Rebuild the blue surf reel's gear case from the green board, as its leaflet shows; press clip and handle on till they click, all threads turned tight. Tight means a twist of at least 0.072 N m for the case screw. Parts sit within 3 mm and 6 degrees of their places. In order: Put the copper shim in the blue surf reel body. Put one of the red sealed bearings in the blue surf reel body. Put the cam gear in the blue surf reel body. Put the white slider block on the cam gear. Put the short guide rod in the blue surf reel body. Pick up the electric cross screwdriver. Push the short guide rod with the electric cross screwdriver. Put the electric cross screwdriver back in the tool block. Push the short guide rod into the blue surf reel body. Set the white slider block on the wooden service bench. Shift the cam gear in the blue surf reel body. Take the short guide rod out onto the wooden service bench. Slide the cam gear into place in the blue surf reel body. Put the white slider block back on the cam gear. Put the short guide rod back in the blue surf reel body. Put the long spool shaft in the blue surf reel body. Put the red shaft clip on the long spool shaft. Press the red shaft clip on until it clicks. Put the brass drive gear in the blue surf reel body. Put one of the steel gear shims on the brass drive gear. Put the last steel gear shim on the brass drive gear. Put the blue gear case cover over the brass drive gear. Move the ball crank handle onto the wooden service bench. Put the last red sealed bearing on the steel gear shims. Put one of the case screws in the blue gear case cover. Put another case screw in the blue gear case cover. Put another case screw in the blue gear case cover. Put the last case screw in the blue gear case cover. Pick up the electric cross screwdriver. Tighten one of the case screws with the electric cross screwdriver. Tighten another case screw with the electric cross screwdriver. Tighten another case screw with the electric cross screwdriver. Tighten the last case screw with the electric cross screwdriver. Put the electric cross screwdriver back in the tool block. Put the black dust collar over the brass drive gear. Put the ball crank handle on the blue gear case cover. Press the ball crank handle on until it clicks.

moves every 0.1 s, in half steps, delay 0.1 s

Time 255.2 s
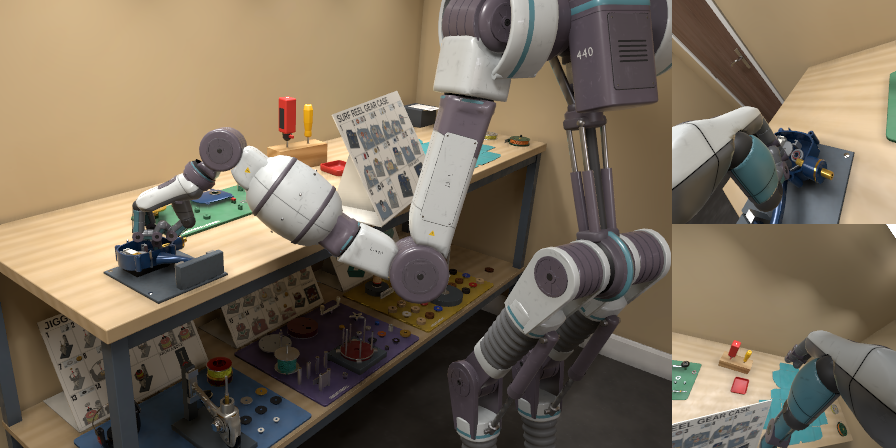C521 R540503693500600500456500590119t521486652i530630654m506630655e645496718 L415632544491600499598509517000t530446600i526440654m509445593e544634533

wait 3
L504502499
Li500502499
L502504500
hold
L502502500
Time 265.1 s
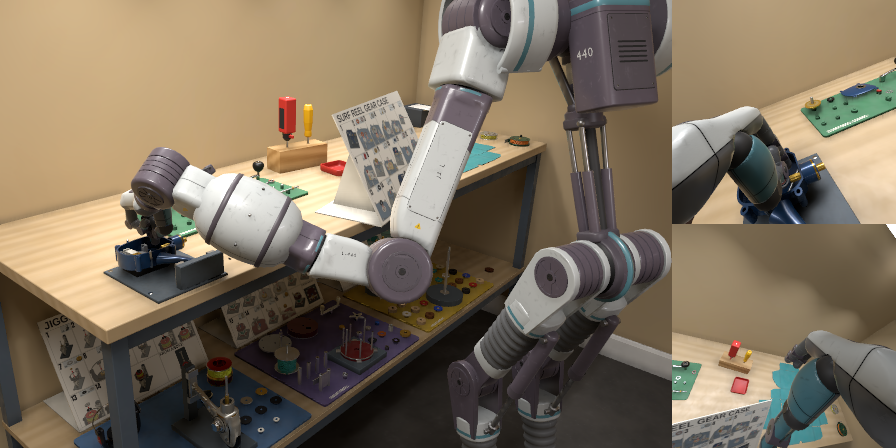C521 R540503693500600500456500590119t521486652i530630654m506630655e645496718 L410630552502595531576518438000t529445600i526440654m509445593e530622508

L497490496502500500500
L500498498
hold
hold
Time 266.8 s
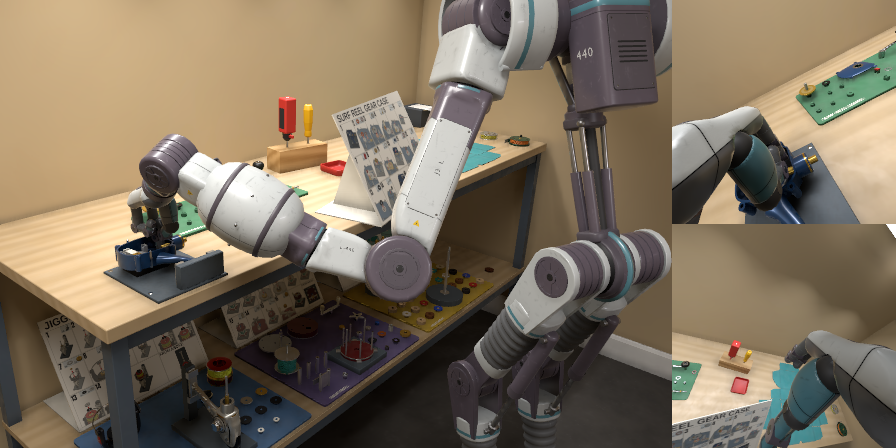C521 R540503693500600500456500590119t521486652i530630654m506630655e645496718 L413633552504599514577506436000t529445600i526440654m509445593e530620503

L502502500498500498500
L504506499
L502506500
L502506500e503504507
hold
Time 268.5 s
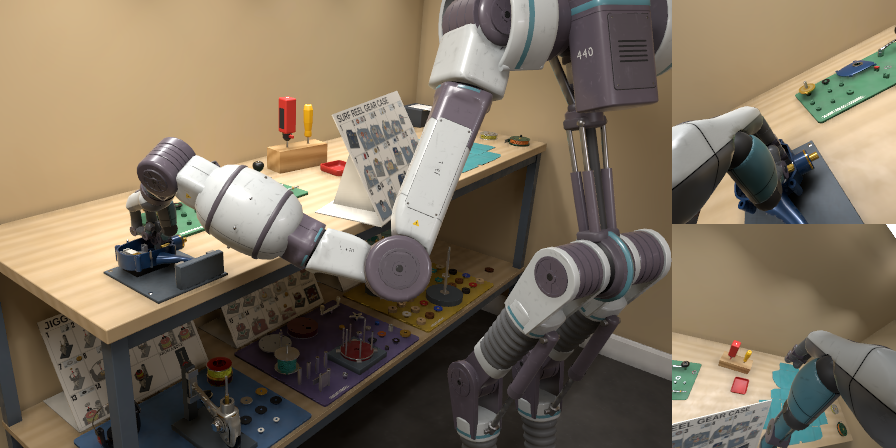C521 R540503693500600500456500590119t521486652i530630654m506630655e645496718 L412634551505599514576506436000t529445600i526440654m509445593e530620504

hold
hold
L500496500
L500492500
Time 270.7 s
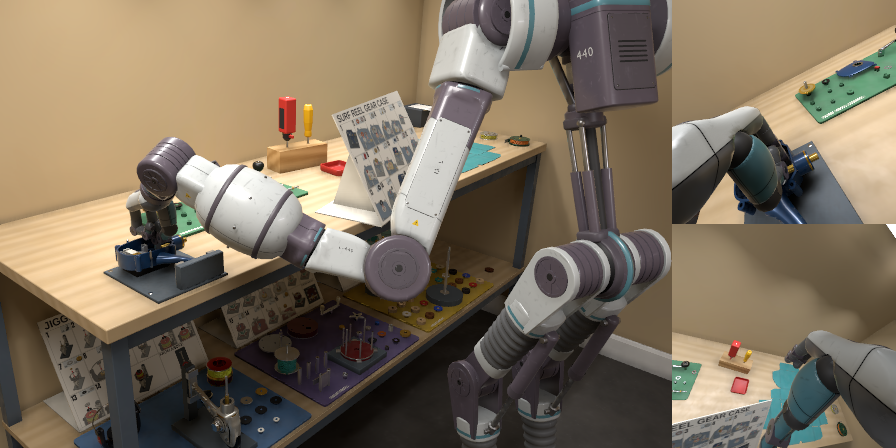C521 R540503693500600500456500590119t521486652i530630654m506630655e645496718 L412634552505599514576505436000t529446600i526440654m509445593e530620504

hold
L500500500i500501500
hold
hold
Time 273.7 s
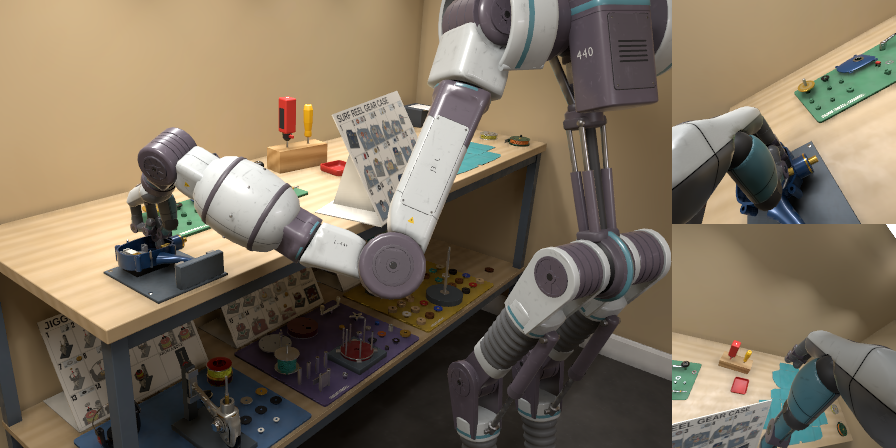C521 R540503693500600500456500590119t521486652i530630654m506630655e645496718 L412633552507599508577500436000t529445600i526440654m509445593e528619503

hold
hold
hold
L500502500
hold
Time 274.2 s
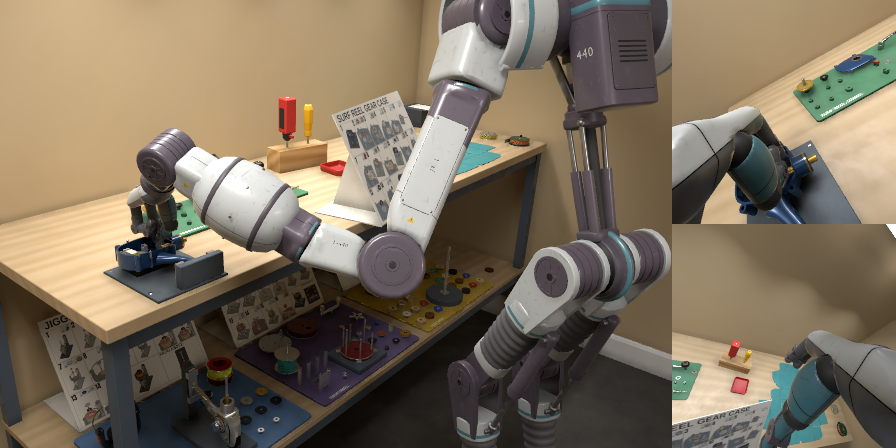C521 R540503693500600500456500590119t521486652i530630654m506630655e645496718 L412633552507599508576500435000t529445600i526440654m509445593e528619502

hold
hold
L500496500
L498490500
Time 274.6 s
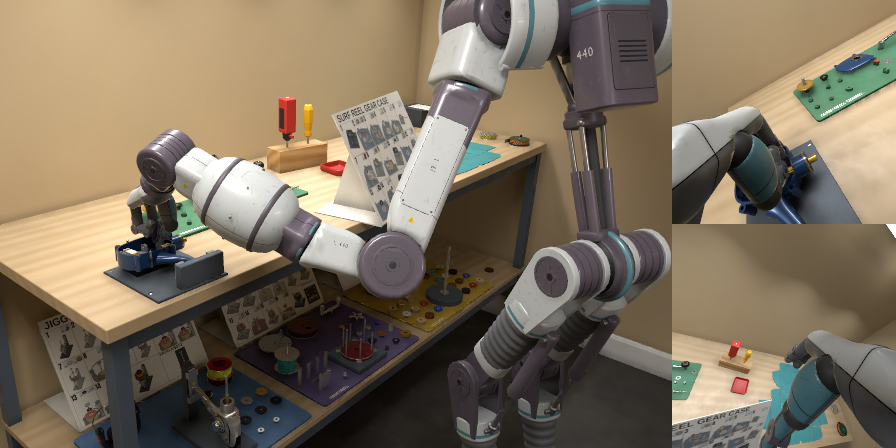C521 R540503693500600500456500590119t521486652i530630654m506630655e645496718 L412633552507599508576500435000t529445600i526440654m509445593e528619502

L494482501
L492478500500498500500
L493480495500488498500
L495486493499480496500
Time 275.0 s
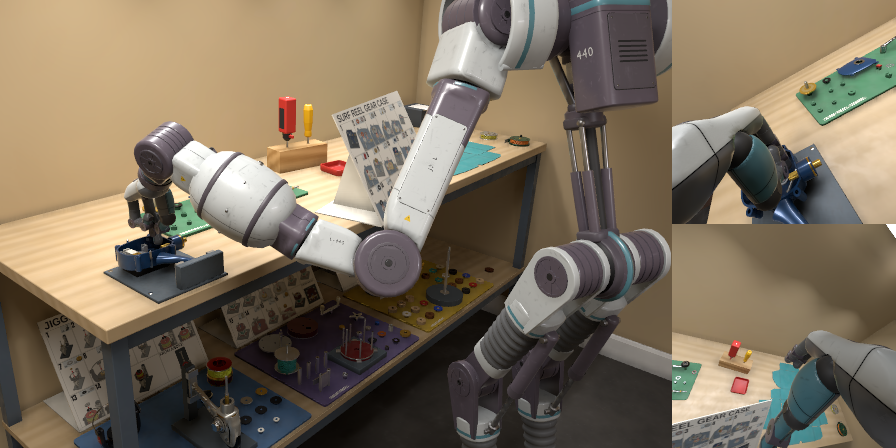C521 R540503693500600500456500590119t521486652i530630654m506630655e645496718 L411630552507599508577500437000t529445600i526440654m509445593e526618502

L496488491499476496500
L496486491499474496500
L498490490499472494500
L502496489499470494500
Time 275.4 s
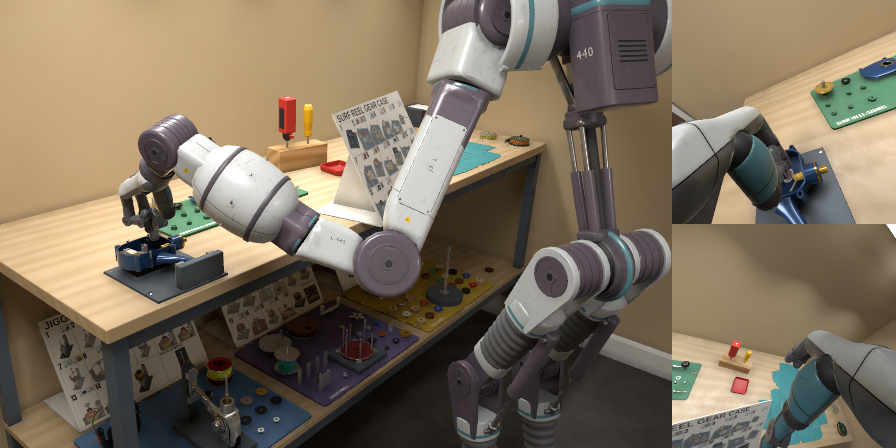C521 R540503693500600500456500590119t521486652i530630654m506630655e645496718 L410627550509599510588497452000t529445600i526440654m509445593e526618504

L502498489499470494500
L502498489499470494500e506514521
L502498489499470494500
L502500489499470494500
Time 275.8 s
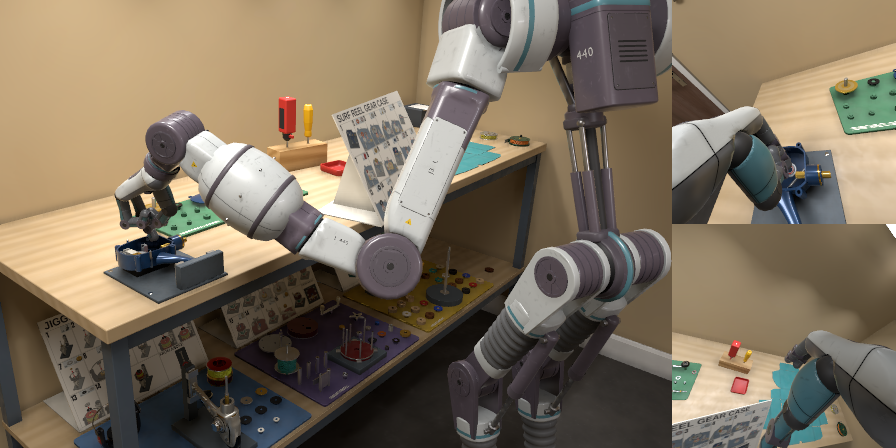C521 R540503693500600500456500590119t521486652i530630654m506630655e645496718 L411626548512599512597491476000t529445600i526440654m509445593e527621508

L504502489497470496500
L508508488497472496500
L508510488499472494500
L508510488499474494500
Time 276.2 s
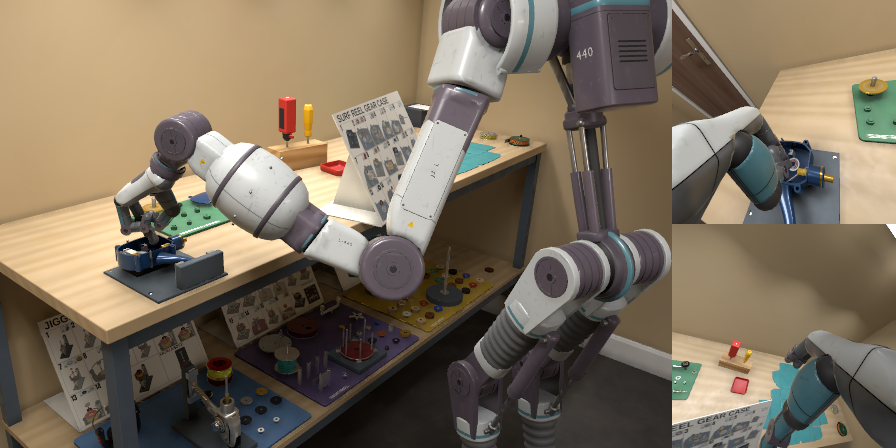C521 R540503693500600500456500590119t521486652i530630654m506630655e645496718 L412627545512598514599488495000t529445600i526440654m509445593e528623511

L505508493499482496500
L502504498498490498500
L500502500
hold
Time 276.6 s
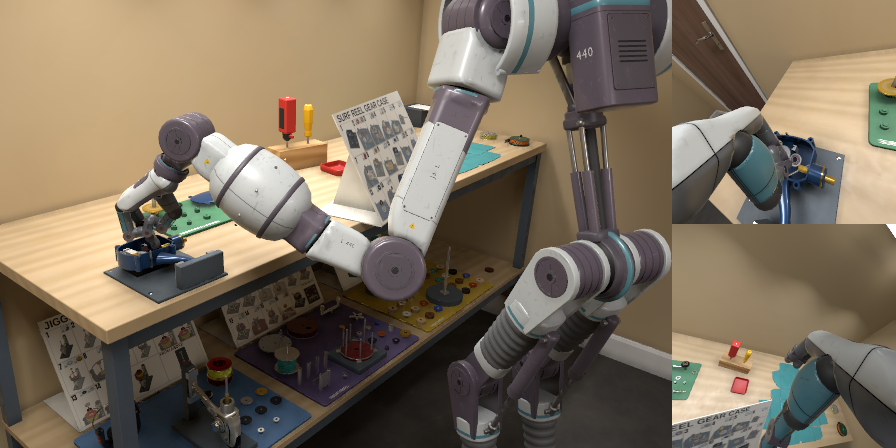C521 R540503693500600500456500590119t521486652i530630654m506630655e645496718 L413628544513598515599486508000t529445600i526440654m509445593e529624514

hold
hold
L508510500502500500500
L515520501
L515520501
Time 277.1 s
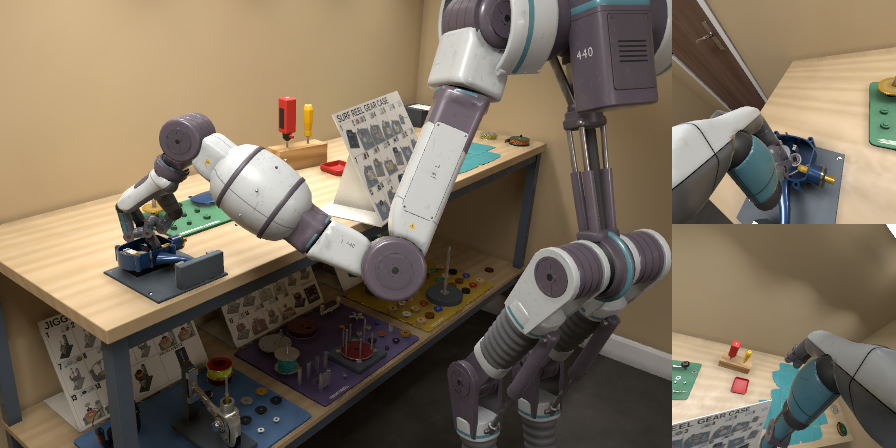C521 R540503693500600500456500590119t521486652i530630654m506630655e645496718 L413629544513598515599486507000t529445600i526440654m509445593e530625514

L509514502
L502508502
L502506500
Li500501500
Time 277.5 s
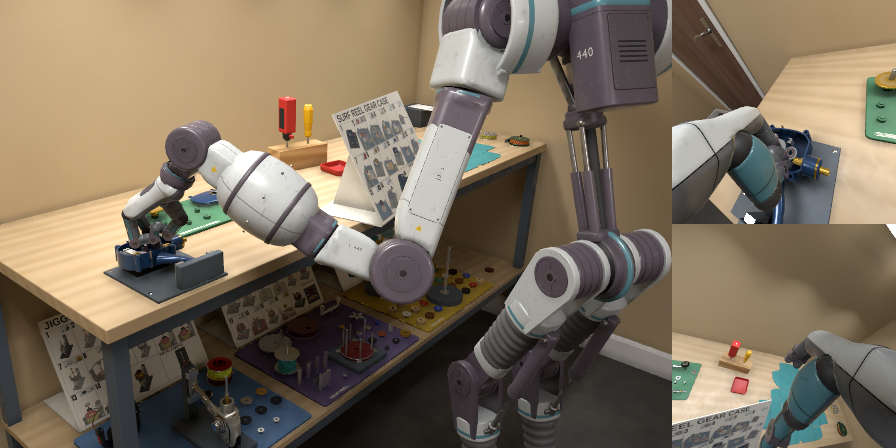C521 R540503693500600500456500590119t521486652i530630654m506630655e645496718 L415632545513598515599486507000t529445600i526440654m509445593e533626514

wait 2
L500502500
L498502500
L498504500
L500506500
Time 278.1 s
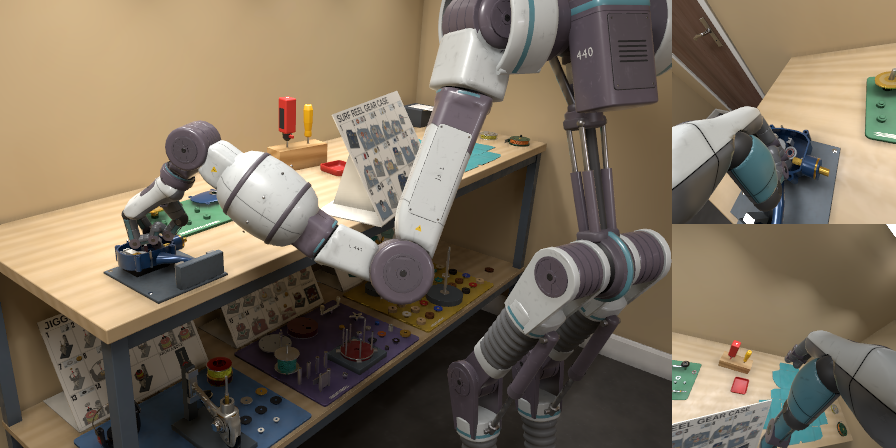C521 R540503693500600500456500590119t521486652i530630654m506630655e645496718 L415632545513598515599486507000t529445600i526440654m509445593e533626514

hold
hold
hold
L502500500494498513500
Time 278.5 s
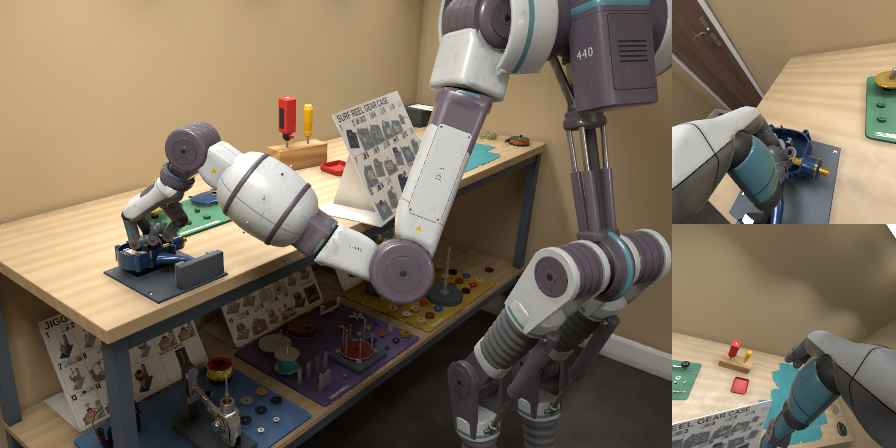C521 R540503693500600500456500590119t521486652i530630654m506630655e645496718 L415633545513598515599486507000t529445600i526440654m509445593e533626514

L502498502489498529500
L507498503488498535500
L509500502488498533500
L507504503492498522500
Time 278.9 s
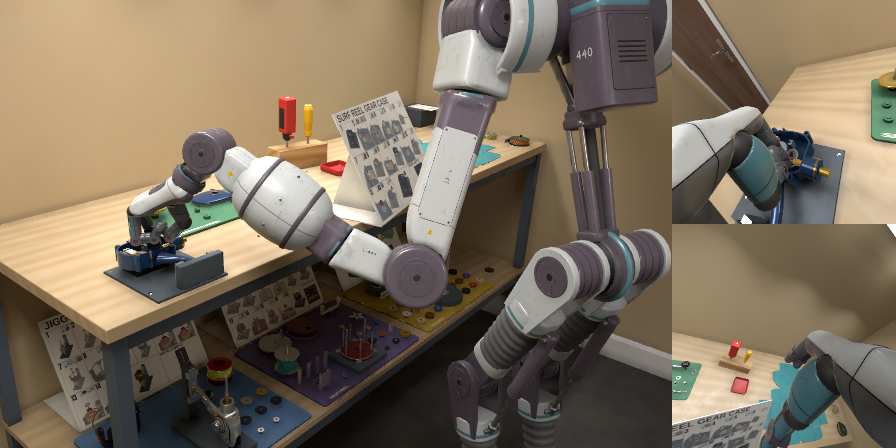C521 R540503693500600500456500590119t521486652i530630654m506630655e645496718 L415633545497599510600502509000t529445600i526440654m509445593e542629514

L502506502
L500506500
hold
hold
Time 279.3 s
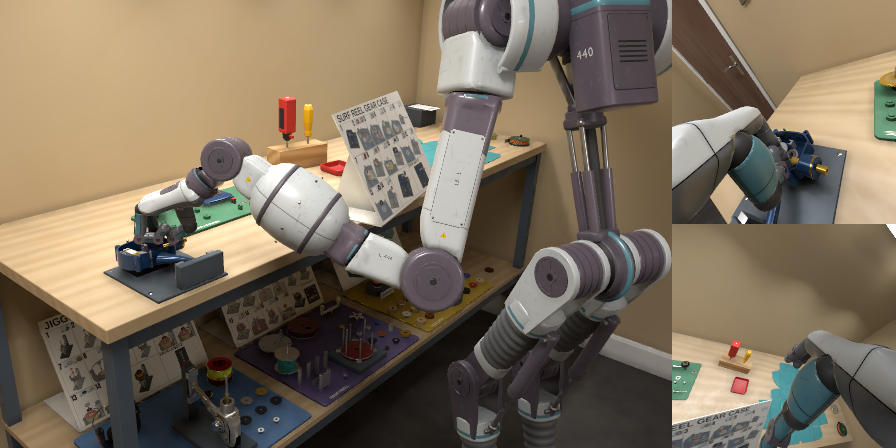C521 R540503693500600500456500590119t521486652i530630654m506630655e645496718 L415633545487599506599512510000t529445600i526440654m509445593e548630515

hold
L498502500
L496502499
L496500499
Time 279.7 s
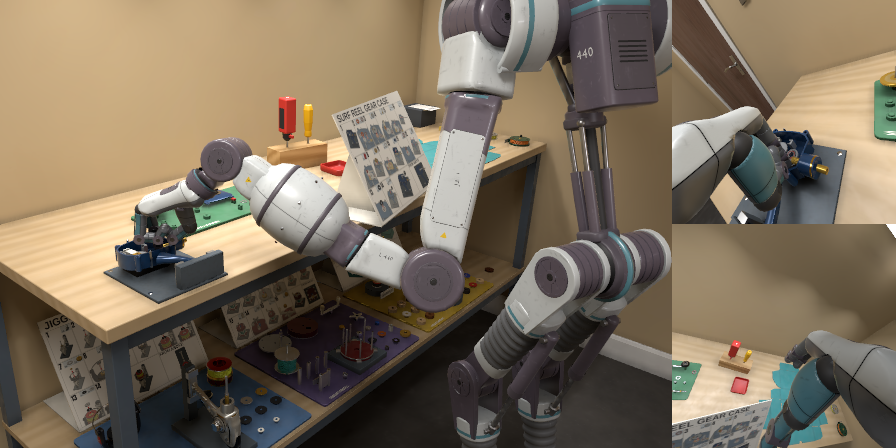C521 R540503693500600500456500590119t521486652i530630654m506630655e645496718 L415633545487599506599512510000t529445600i526440654m509445593e548630515

L494500499
L492496500
L492490500
L491484498
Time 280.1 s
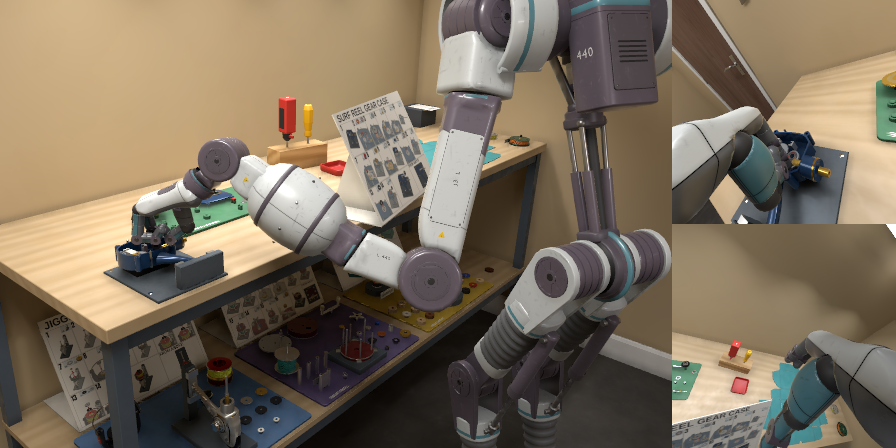C521 R540503693500600500456500590119t521486652i530630654m506630655e645496718 L414633545488599506599512510000t529446600i526441653m509445593e547630515

L491480496
L495476493
L498476492
L501484496i500499500
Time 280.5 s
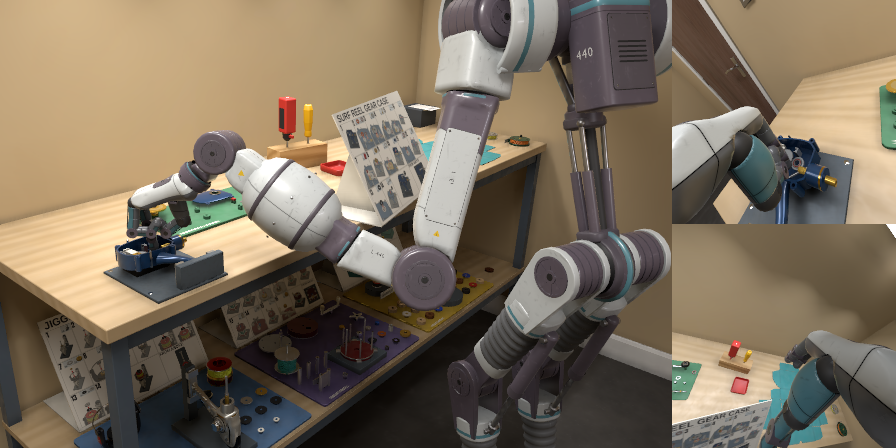C521 R540503693500600500456500590119t521486652i530630654m506630655e645496718 L412629544487599506599512510000t529446600i526441654m509445593e544629514

L500492498
hold
hold
hold
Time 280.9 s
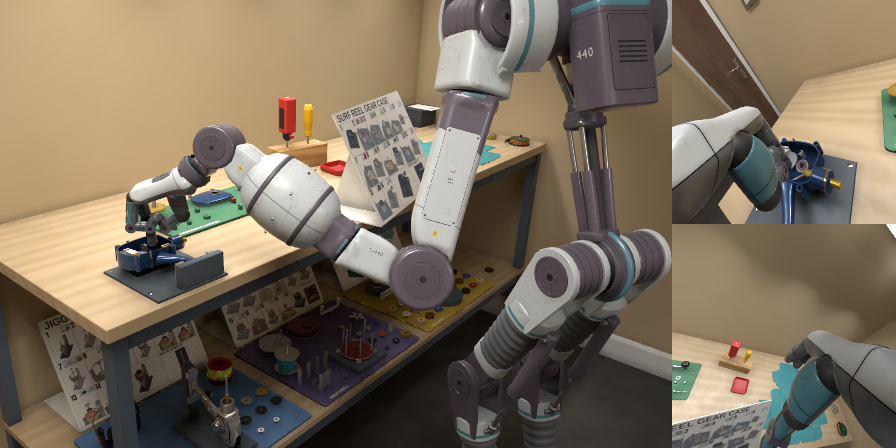C521 R540503693500600500456500590119t521486652i530630654m506630655e645496718 L412627543487599506599512510000t529446600i526440654m509445593e543628514

L500500508502512502500
L499500515505522503500
L497498515507526503500
L497498515507526503500
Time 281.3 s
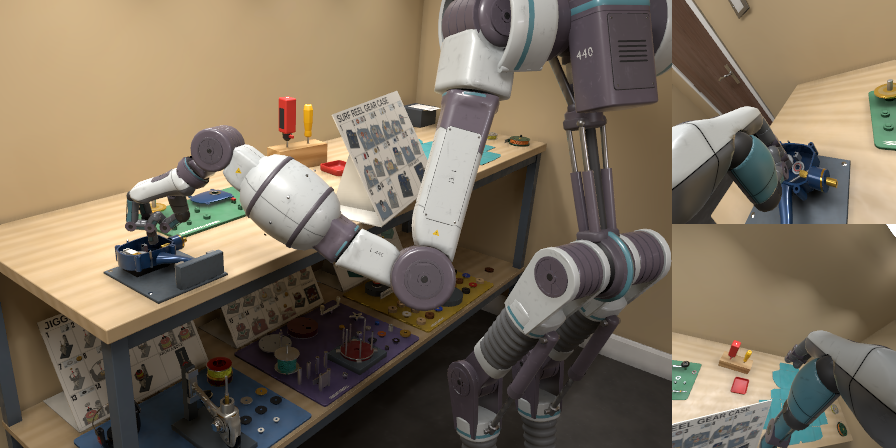C521 R540503693500600500456500590119t521486652i530630654m506630655e645496718 L412627546487599509599513500000t529446600i526440654m509445593e543628511

L499502515507528503500
L499506515507528503500
L498508513509528504500
L498508513509528504500
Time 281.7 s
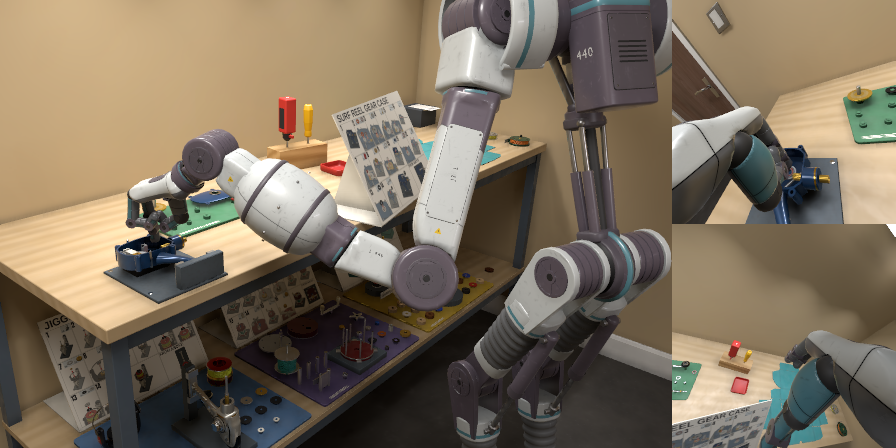C521 R540503693500600500456500590119t521486652i530630654m506630655e645496718 L412628550487598517596516478000t529446600i526440654m509445593e543624504

L502516510507524503500
L506520509506520501500
L507522505504512501500
L504516501
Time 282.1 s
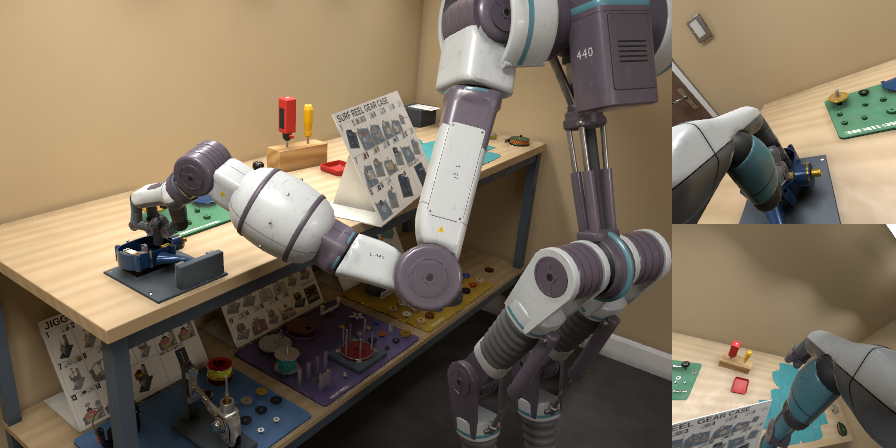C521 R540503693500600500456500590119t521486652i530630654m506630655e645496718 L413631552489597522592518465000t529446600i526440654m509445593e543623500

L502510502
hold
L500502500
hold
hold
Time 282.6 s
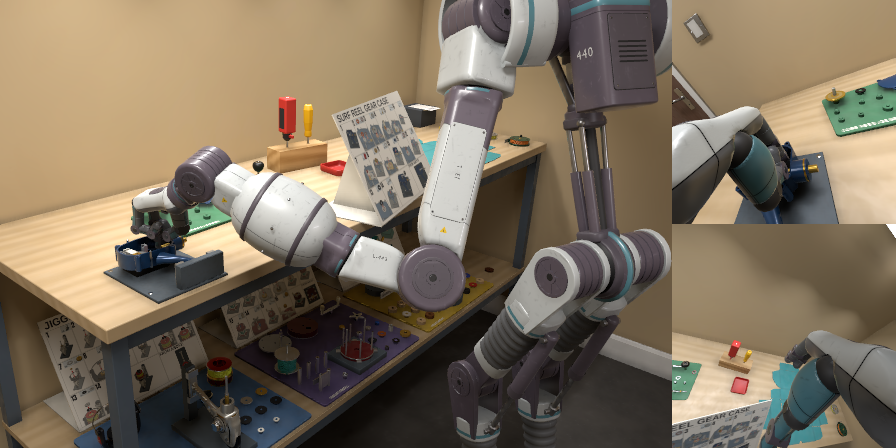C521 R540503693500600500456500590119t521486652i530630654m506630655e645496718 L413633552489597523591519464000t529446600i526440654m509445593e545623500

hold
L502506500
L502510500
hold
hold
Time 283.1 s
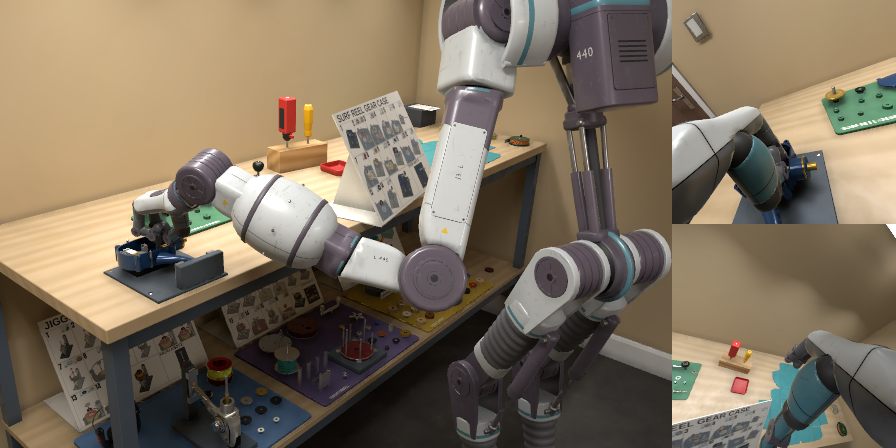C521 R540503693500600500456500590119t521486652i530630654m506630655e645496718 L413634552489597523591519464000t529446600i526440654m509445593e545623500

L498502500
L498502502
L496502503
L494502503i499498501
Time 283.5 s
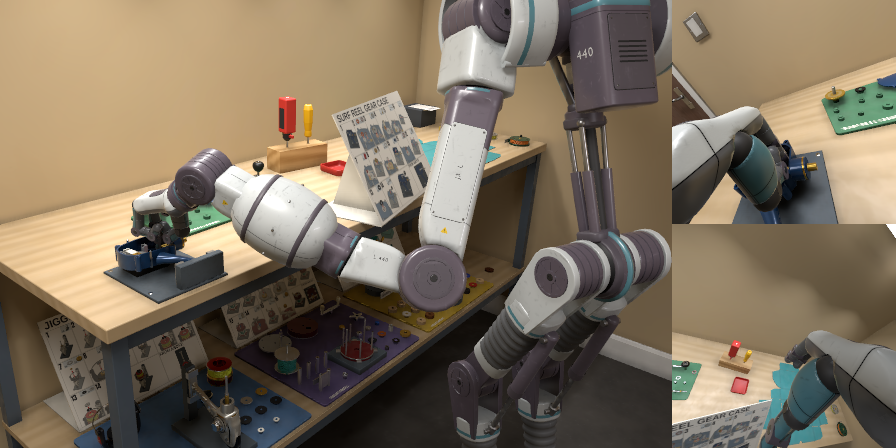C521 R540503693500600500456500590119t521486652i530630654m506630655e645496718 L413634552489597523592519465000t529446600i526441653m509445593e545623501

L495502505
L495502505i500499500
hold
hold
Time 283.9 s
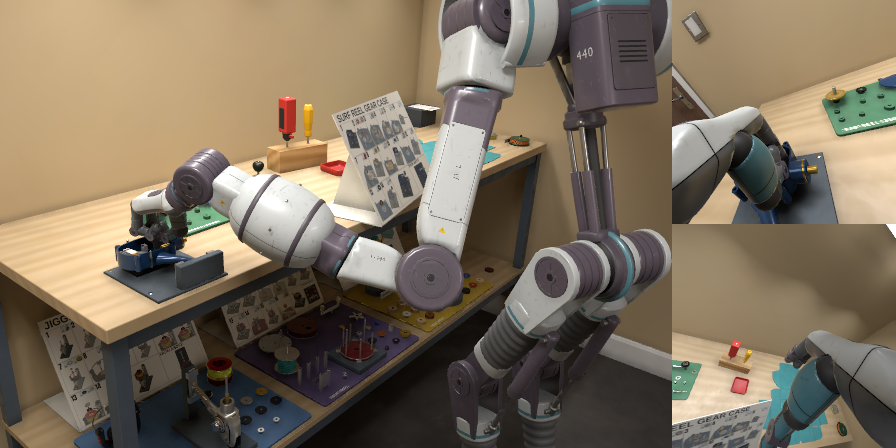C521 R540503693500600500456500590119t521486652i530630654m506630655e645496718 L412634553489597523592519465000t529445600i526440654m509445593e544623501

Li500502500
Li500503499
L500498500i500502500
L498494500i500499501
L496490501500502498500
